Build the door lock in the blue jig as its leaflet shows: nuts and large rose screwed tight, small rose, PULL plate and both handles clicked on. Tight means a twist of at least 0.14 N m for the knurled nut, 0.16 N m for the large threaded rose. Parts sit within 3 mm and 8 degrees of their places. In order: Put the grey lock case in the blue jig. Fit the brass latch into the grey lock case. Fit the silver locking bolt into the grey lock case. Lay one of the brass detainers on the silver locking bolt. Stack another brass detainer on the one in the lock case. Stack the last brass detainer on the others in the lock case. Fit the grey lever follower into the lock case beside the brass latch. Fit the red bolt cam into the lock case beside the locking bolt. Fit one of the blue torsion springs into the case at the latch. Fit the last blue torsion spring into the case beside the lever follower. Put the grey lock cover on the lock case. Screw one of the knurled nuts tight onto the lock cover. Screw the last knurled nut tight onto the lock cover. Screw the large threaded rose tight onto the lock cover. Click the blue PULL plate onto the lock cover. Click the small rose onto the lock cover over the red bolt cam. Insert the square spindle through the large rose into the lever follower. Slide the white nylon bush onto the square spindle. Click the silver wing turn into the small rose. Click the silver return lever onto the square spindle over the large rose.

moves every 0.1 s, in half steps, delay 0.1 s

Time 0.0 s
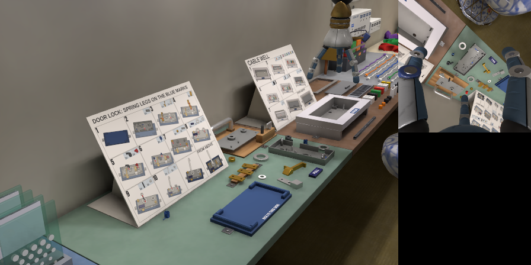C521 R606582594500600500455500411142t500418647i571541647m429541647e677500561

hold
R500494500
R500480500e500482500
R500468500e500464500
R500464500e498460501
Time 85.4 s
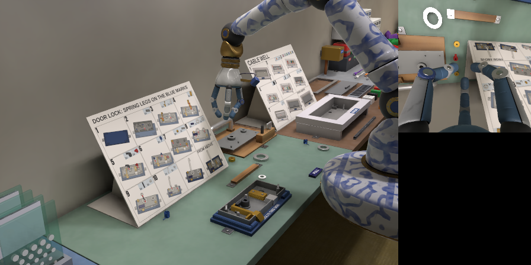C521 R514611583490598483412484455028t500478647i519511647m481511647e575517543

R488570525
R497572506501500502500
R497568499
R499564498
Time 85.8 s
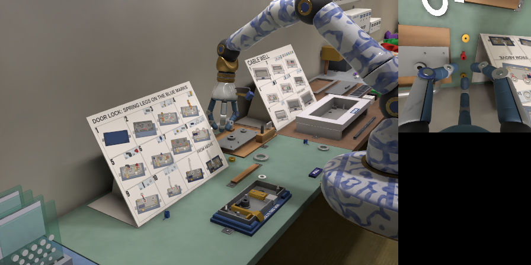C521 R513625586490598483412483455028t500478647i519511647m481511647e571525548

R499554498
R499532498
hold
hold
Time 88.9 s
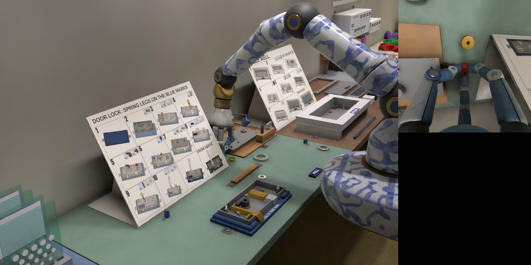C521 R510643584490598485412484455015t500485647i513507647m487508647e565533551

Ri490495494m510494494
hold
Ri491495495m509495495
Rt500507497
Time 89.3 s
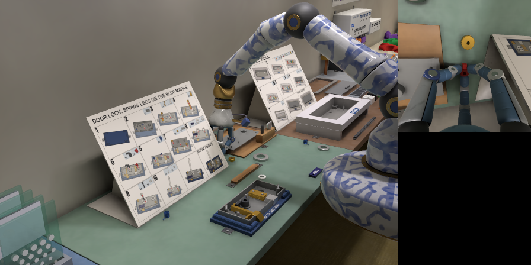C521 R510643584490598485412484455013t500486646i512507646m487507646e565533551

R500494500
R500470500
R503446496
R521434484
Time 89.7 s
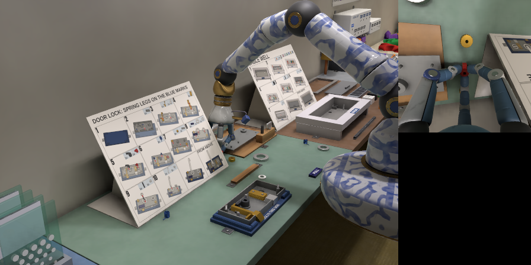C521 R511635583490598485412484455013t500485646i513507646m487507646e567530549

R539438467500502500500
R553460438501520497500
R557484408499544494500
R547496389501566493500
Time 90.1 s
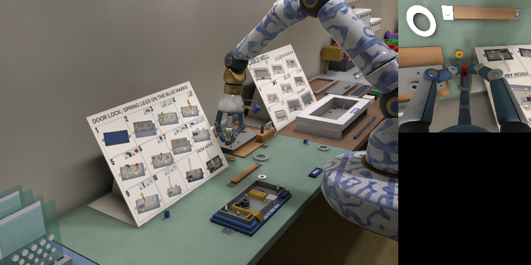C521 R521629571489599487406485470013t500485646i513507646m487507646e575515539

R537498380501580493500
R532498378499586494500
R530498379500590496500
R530498379499588498500
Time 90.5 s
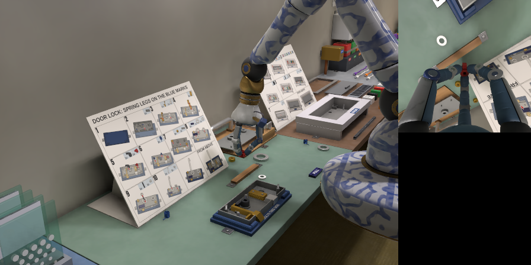C521 R529628542486599497409489539013t500485646i513507646m487507646e580504519

R529498377498588501500
R530500379498588501500
R528504387499582503500
R518522424499554503500
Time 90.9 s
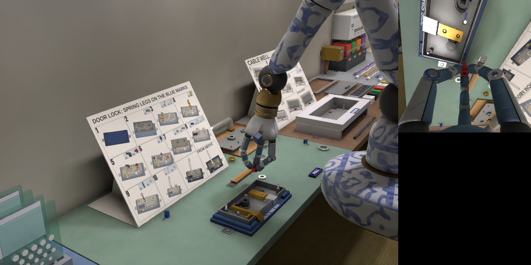C521 R535629520485599505444487582013t500485646i513507646m487507646e586499500

R509538461498528501500
R501528486
R500508496498502501500
hold
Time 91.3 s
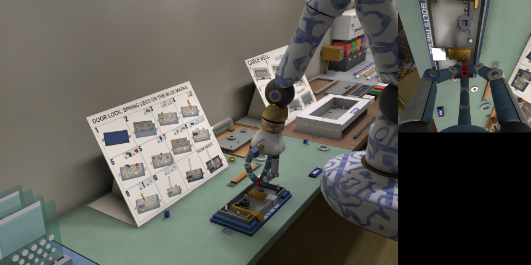C521 R537634515485599506455487589013t500485646i513507646m487507646e582501497

hold
R500502500496502497500
R501504502495504496500
R502506504496504497500
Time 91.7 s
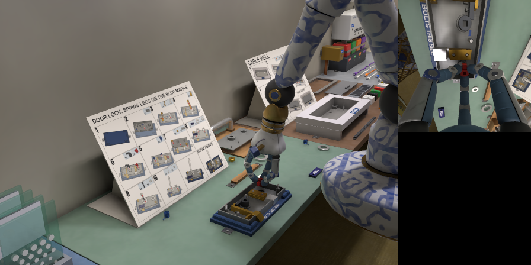C521 R537634516487599505456490589013t500485646i513507646m487507646e581501497

R501506502i491496496m509494495
R500506500
R500508500
R500512500
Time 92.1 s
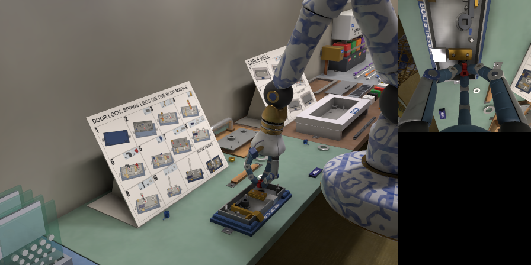C521 R537636516487599504457491590013t500485646i513507646m487507646e580502498

R502518499
R500522500
R500520500
R501512502
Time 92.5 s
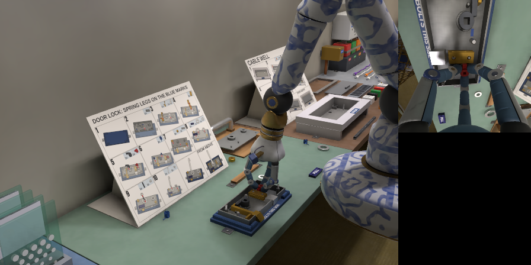C521 R537640516487599504457490590013t500485646i513507646m488507646e576504500

hold
hold
Rt500506497i493497497m506496497
Rt500502499i498499499m502499499
Rt500499500i501500500m499500500
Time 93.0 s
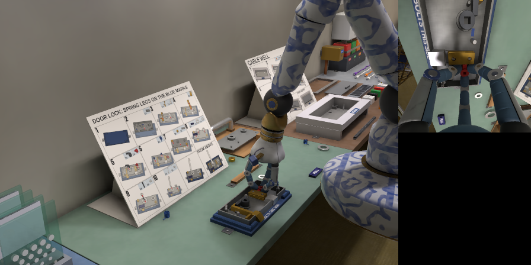C521 R537640516487599504457490590014t500485646i514507647m488507646e575504500

Rt500499500i501501500m499501500
Rt500498500i501501500m498501500
R500502500t500498500i502501500m496502501
Rt500497500i502502500m495503501
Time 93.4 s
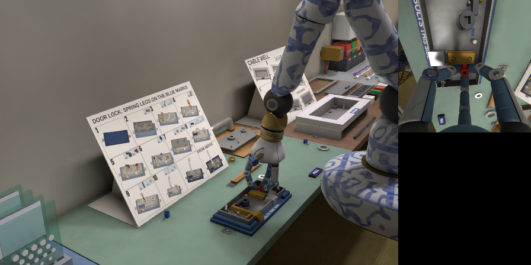C521 R537640516487599504457490590017t500482647i516508647m488507645e575504500

Rm494503502
Rm493503502
Rm493504502
Rm492504503
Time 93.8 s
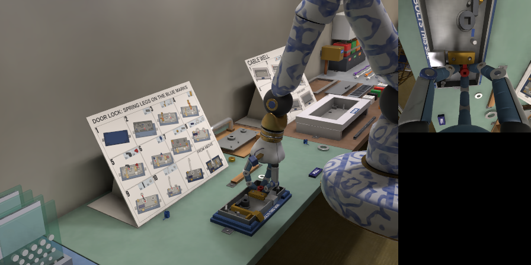C521 R537641516487599504457490590020t500480647i517509647m487507644e575504500

Rm492504503
R501500502m491505503
R501498502
R501496502m490505504
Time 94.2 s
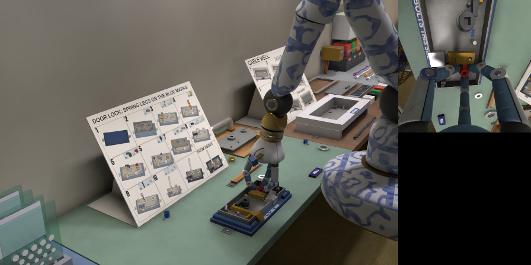C521 R537640516487599504457490590021t500480647i517510647m486508645e576504500

R501496502
Rm491504503
hold
hold
R504470503t500499500i501500500m491504503
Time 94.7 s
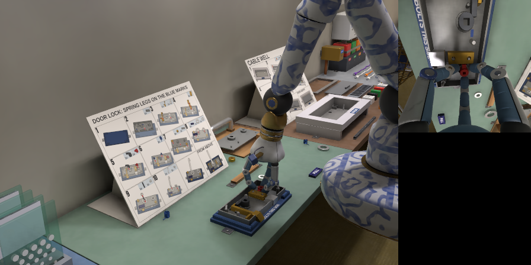C521 R537639516487599504457490590024t500480647i517510647m482510646e576504500

R507442510500496500500e553472476
R519430531501484497500m499501500e567468493
R532436555504468495500i501501500m505498498
R547460584505454493500
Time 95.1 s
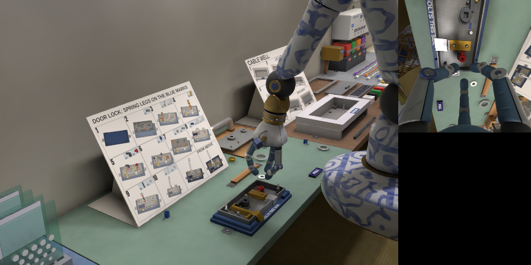C521 R542625524488599504442490581027t500479647i518510647m479512647e590497500

R559488602505444493500m504498499
R562504612507438492500
R564508611507438492500
R565508613505438493500
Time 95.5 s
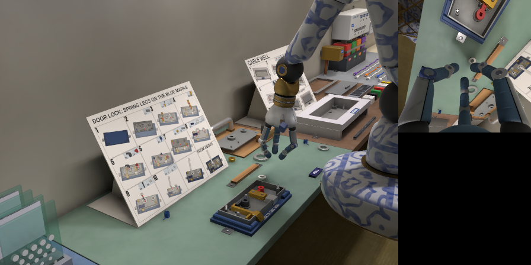C521 R555626548491600502412491547026t500479647i518510647m482510647e593497511

R564508611505438493500
R564510611505436493500
R565510613505436493500
R567508612503438494500
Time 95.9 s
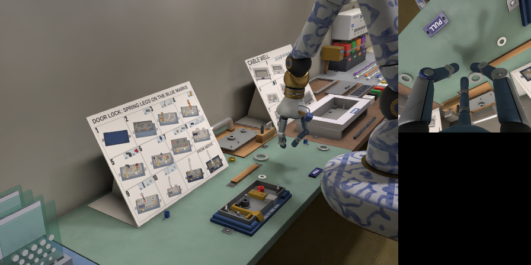C521 R567628569494600501400494507026t500479647i518510647m482510647e593500525

R566508610503438494500
R563508609503438494500
R563508609503438494500e509530568
R562506607502440495500
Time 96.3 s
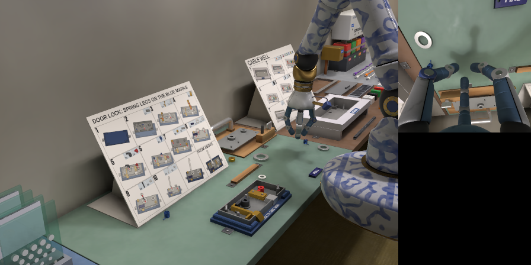C521 R582629595498600500410498456026t500479647i518510647m482510647e595505541

R559508602502444495500
R545518576503458496500
R527524547501472497500
R512516523
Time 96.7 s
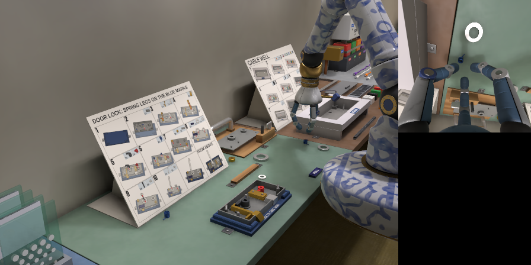C521 R590633610500600499426499433026t500479647i518510647m482510647e599512553

hold
R499500498503500501500
R499500498
hold
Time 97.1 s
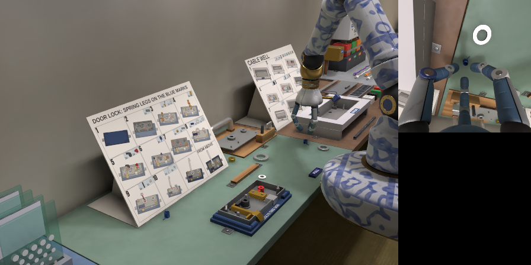C521 R590633610500600500426500433026t500479647i518510647m482510647e599513554

R500502500
R497516499
R495530496
R496534497
R499530498
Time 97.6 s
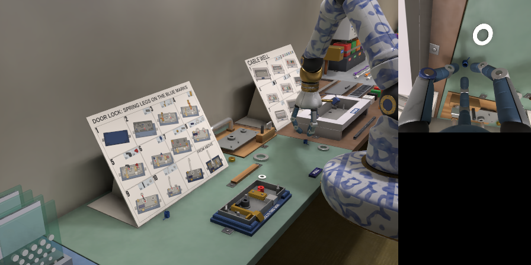C521 R590638609500600500426500433026t500479647i518510647m482510647e598515556

R500528500
R500524500
R500516500
hold
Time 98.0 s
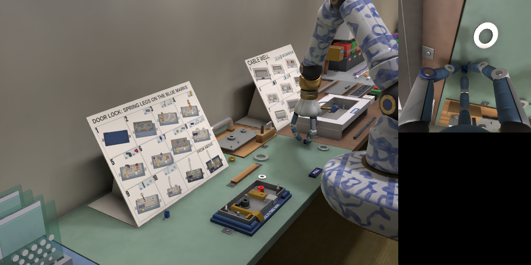C521 R590644609500600500426500433026t500479647i518510647m482510647e597518559

hold
hold
Rt500505500i495497500m505498500
hold
Rt500505500i495497500m505497500
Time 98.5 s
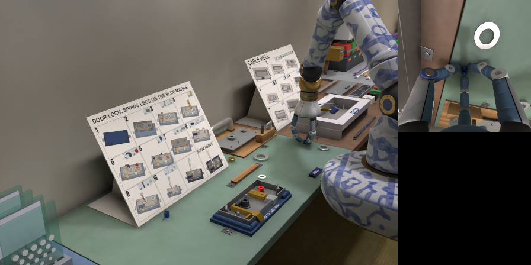C521 R590644609500600500426500433019t500483647i515509647m485509647e598518559

Rt500505500i495497500m505497500
Rt500505500i495497500m505497500
Rt500505500i495497500m505497500
Rt500502499i496498498m504498498
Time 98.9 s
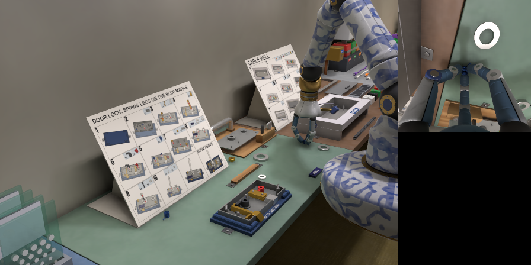C521 R590644609500600500426500433011t500487648i512507648m488507648e598518559

Rt500505497i492496495m507496495
hold
R499500498500502500500i493496496
Ri494496496
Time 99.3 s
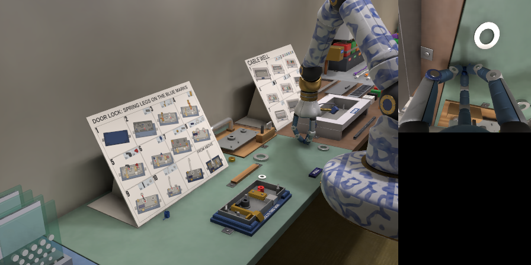C521 R589644609500600500426500433010t500487647i511507647m489506646e597518559

hold
hold
R491482484500498500500
R477466462500496500500
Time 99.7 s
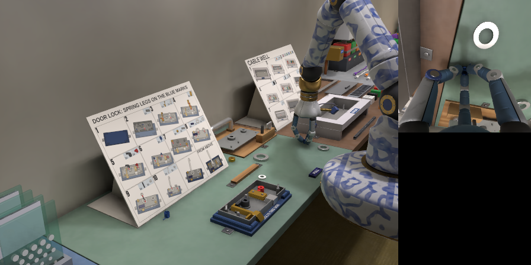C521 R588641607500600500426500433010t500487647i511506646m489506646e597517557

R459468431500494500500
R444480405499490498500
R437486391499490498500
R434486390498490501500e471468434
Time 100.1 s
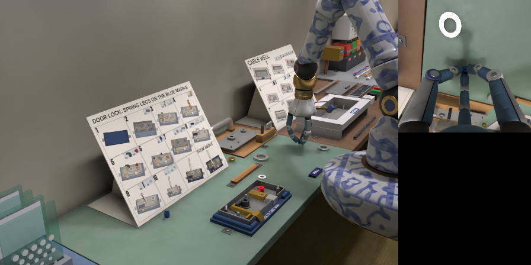C521 R576637586500600501431501428010t500487647i511506646m489506646e593508544

R434486390498490501500e475472432
R433486388498490501500
R433486388498490501500
R434486390497490499500
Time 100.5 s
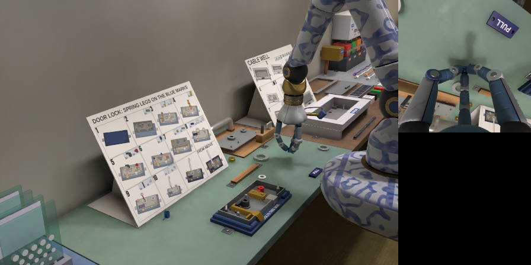C521 R564634565500600501436501423010t500487647i511506646m489506646e589503530

R433486388497490499500
R433486388498488501500
R435486387498488501500
R436486389498490501500
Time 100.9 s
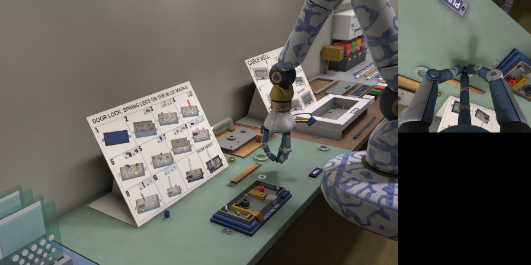C521 R550631541500600501443501418010t500487647i511506646m489506646e587500517

R432486387498490501500
R433486388498490501500
R433486388498490501500
R433486388497490499500e475508454
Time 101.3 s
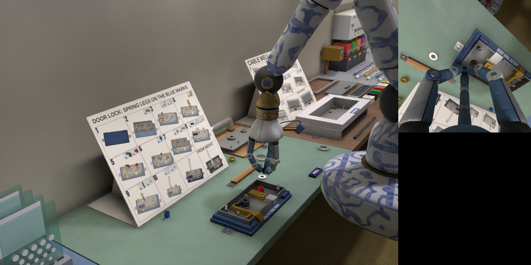C521 R537628516500600501449501414010t500487647i511506646m489506646e584500506

R433486388498488501500
R433490388498490501500
R438500397498490501500
R443512408498490501500t500506497i495496497m506497497
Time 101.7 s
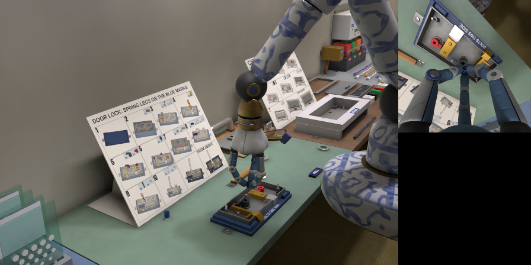C521 R521627490501600501457501410010t500487647i511506646m489506646e577504496

R464532442
R485546476
R497534495
R500512500
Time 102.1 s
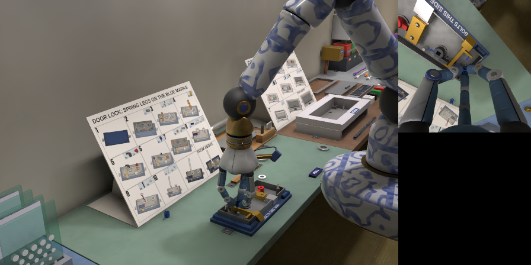C521 R518634484501600501458501409010t500488646i512506647m489507646e569509492

hold
hold
hold
R500502504498496501500
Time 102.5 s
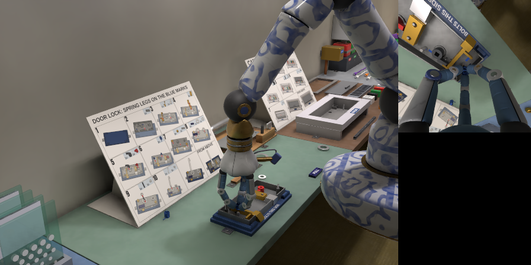C521 R518634484500600500458500409010t500488646i512506647m489507646e569509493

R501504506498494501500
hold
R500504500
R500504500
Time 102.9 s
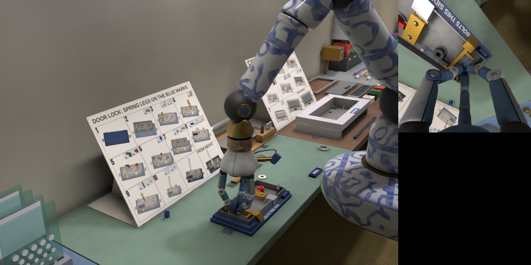C521 R518635485500600500460500408010t500488646i512506647m489507646e569509494

R500506500
R500514500
R500520500
R500514500
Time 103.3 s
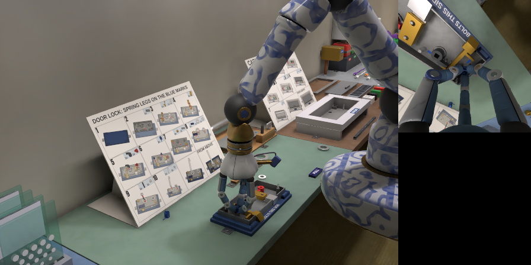C521 R518638485500600500460500408010t500488646i512506647m489507646e567511493

hold
hold
hold
Rt500504498i495497498m504497498
Rt500501499i498499499m501499499
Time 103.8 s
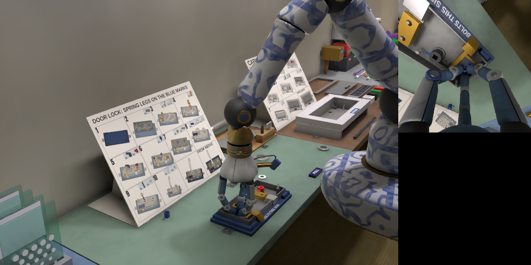C521 R518638485500600500460500408010t500487646i512506647m489507646e567511493

Rt500499500i501500500m499500500
Rt500499500i501501500m499501500
Rt500498500i502501500m499501500
Rm499501500
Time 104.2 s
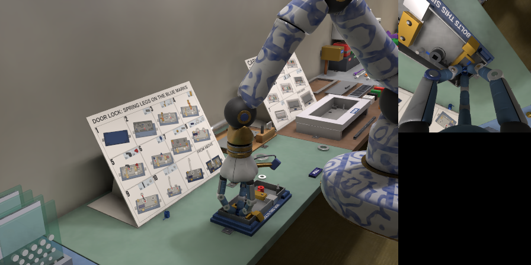C521 R518638485500600500460500408014t500485647i513508647m487508647e567511493

hold
Rt500499500
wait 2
R500474500t500495500i504502500m495503500
R496446500500504500500
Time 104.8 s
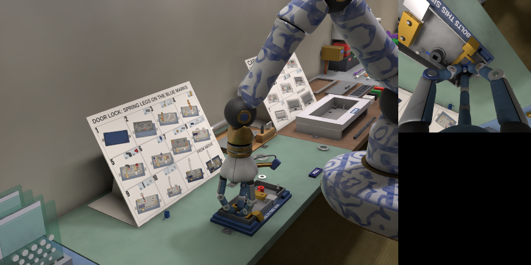C521 R518636485500600500460500408018t500483647i515508647m486508647e568510494

R481430503500522500500i504502500
R461434507502542499500
R439462513502566499500i501501500
R422492515500584500500e458532477
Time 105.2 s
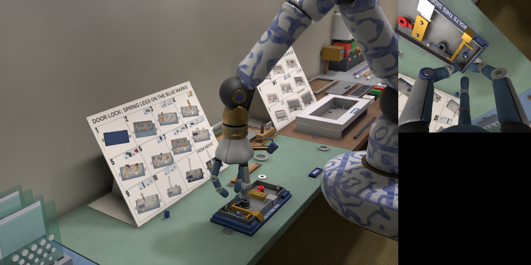C521 R512624486500600500441500419026t500479647i518510647m482511647e571508493

R413512515498594501500e445546473
R411518516500596500500
R412518518500596500500
R414518517501594502500
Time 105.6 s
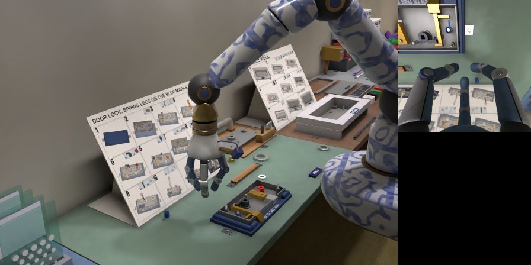C521 R494626489501600500403501477026t500479647i518511647m482511647e558519487

R415520516502592504500
R422520515499586503500
R442526511499564503500
R464530508499540503500
